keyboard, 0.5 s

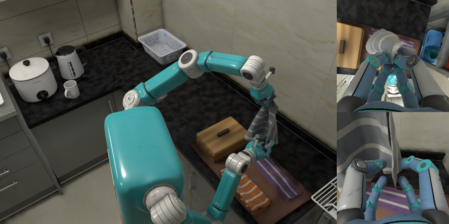R 356 1040 868, 72 21 66, 36 70 -62, 31, tips 0 -22 123, 23 0 123, 0 22 123, -23 0 123. L 338 849 913, 39 91 11, 92 -39 0, 0, tips 0 6 123, 5 0 121, 0 -6 125, -4 0 126. Base. Camera 1259, -5 69 72, 100 7 0

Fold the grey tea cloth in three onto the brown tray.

R> x1
